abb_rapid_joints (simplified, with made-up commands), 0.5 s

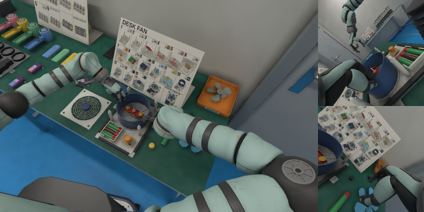R joints 108 88 -114 133 -152 72 -100, 457 -295 133, 0 0 -100, 96 -29 0, 26, tips 13 12 105, 13 66 106, 5 37 62. L joints 71 18 -41 54 -108 91 81, 543 -46 82, -7 -23 -97, 28 93 -24, 0, tips 13 -34 104, 18 -43 105, 3 -44 105. Torso joints 223. Base. Camera 127 -276 738, 54 7 -84, 19 -98 4
T_ROB_R: MoveAbsJ [107.7,87.8,-113.5,133.0,-152.3,72.5,-100.3], v10, fine, tool0;
T_ROB_R: g_MoveTo 26.4;
T_ROB_R: Set_thumb [12.8,12.3,104.7];
T_ROB_R: Set_index [13.1,65.7,105.5];
T_ROB_R: Set_middle [5.2,36.8,62.3];
T_ROB_L: MoveAbsJ [71.1,17.6,-41.5,53.8,-107.5,91.2,80.8], v10, fine, tool0;
T_ROB_L: g_MoveTo 0.0;
T_ROB_L: Set_thumb [12.6,-34.4,103.5];
T_ROB_L: Set_index [17.6,-42.6,105.2];
T_ROB_L: Set_middle [3.1,-43.9,105.2];
Set_torso [222.8];
Set_base [0.0,0.0,0.0];

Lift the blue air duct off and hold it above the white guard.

T_ROB_R: g_MoveTo 26.7;
T_ROB_R: Set_thumb [12.9,12.9,104.6];
T_ROB_R: Set_index [13.1,65.8,105.5];
T_ROB_R: Set_middle [5.2,36.9,61.7];
T_ROB_L: MoveAbsJ [70.5,17.9,-40.1,54.2,-105.9,91.5,79.9], v20, fine, tool0;
T_ROB_L: Set_thumb [20.2,-72.7,75.5];
T_ROB_L: Set_index [14.6,-12.8,85.0];
T_ROB_L: Set_middle [4.9,-27.3,95.0];
Set_base [0.1,0.0,0.0];
